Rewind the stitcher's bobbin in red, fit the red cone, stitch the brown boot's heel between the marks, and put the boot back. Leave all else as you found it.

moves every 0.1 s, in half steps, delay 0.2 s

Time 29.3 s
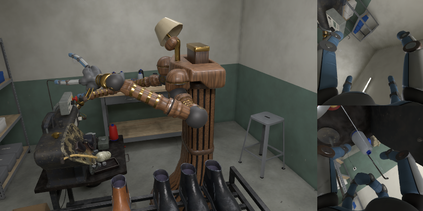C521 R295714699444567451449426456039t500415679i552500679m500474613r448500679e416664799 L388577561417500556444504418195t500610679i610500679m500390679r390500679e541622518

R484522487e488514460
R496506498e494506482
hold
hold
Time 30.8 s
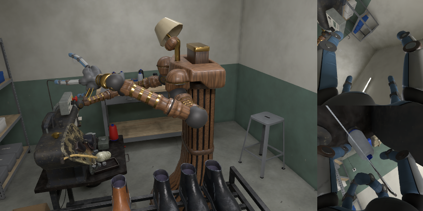C521 R287724693444567452449426457039t500415679i552500679m500474613r448500679e412667787 L388577561418500557444504418195t500610679i610500679m500390679r390500679e541622518

R477552473
R477552477
R479554483
R484552487e492514440
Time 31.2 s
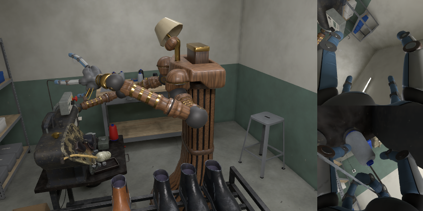C521 R282733688444567451449426457039t500415679i552500679m500474613r448500679e410670779 L388577561417500556444505418195t500610679i610500679m500390679r390500679e541622518

R492540492
R497520497
R500508500
hold
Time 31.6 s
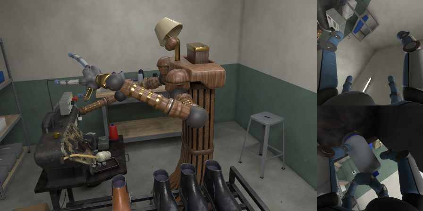C521 R279743685444567452449426457039t500415679i552500679m500474613r448500679e409674769 L388577561417500556444504418195t500610679i610500679m500390679r390500679e541622518

Rm500500501
hold
Rm500500502
hold
Ri490500500r510500500
Ri493500502m500500501r507500502
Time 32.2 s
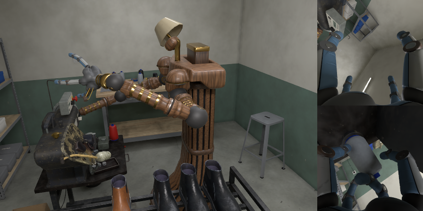C521 R278743685444567452449426457039t500415679i552500679m500474613r448500679e409674767 L388577561418500557444504418195t500610679i610500679m500390679r390500679e541622518

Ri493500502r507500502
Ri492500501r508500501
Ri490500499m500500499r510500499
Ri489500499r511500499
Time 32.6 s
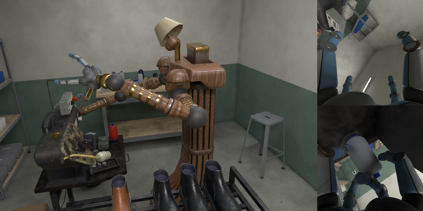C521 R278743685444567452449426457039t500415679i545500681m500474614r455500681e409674767 L388577561418500557444504418195t500610679i610500679m500390679r390500679e541622518

Ri489500498m500500498r511500498
Ri488500498m500500499r511500498
Ri487500497r513500497
hold
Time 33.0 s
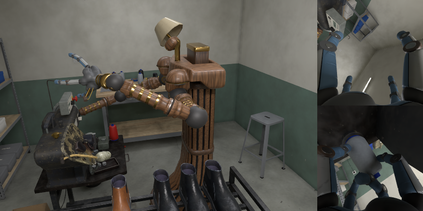C521 R278743685444567452449426457039t500415679i538500681m500474613r461500681e409674767 L388577561418500557444504418195t500610679i610500679m500390679r390500679e541622518

Rr513499496
Ri488499496
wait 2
R504492502
R504480502
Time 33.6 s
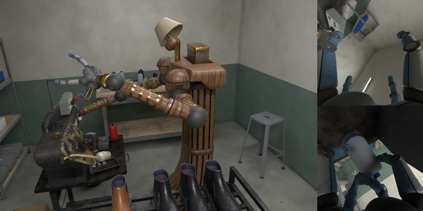C521 R278743685444567452449426457039t500415679i538500682m500474613r461501682e409674767 L388577561418500557444504418195t500610679i610500679m500390679r390500679e541622518

R501456503
R501430503
R506416502
R506416502e489458515
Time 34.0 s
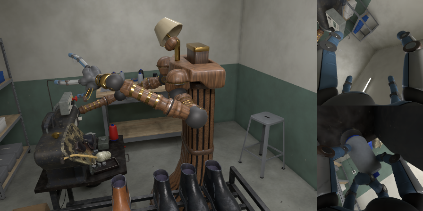C521 R278737685444567452449426457039t500415679i538498682m500474613r461499682e409673769 L388577561418500557444505418195t500610679i610500679m500390679r390500679e541622518

R504422502
R505430509
R522438535
R542440565e519480584
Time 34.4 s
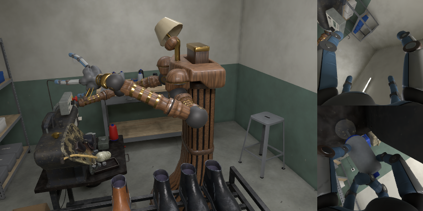C521 R279721685443567452449426457039t500415679i538498682m500474613r461499682e407664775 L389577561417500556444504418195t500610679i610500679m500390679r390500679e541622518

R551446584
R552454589500498500500
R548470592500498500500
R545484595e543502579
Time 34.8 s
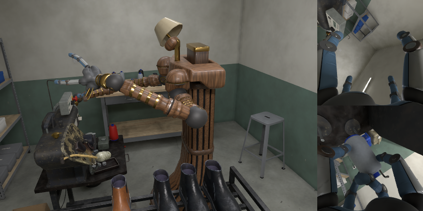C521 R287709699443567452449426457039t500415679i538498682m500474613r461499682e411660791 L388577561418500557443504418195t500610679i610500679m500390679r390500679e541622518

R541498599e547506574
R539502603e551514569
R541508604e553516565
R542510602e554514562
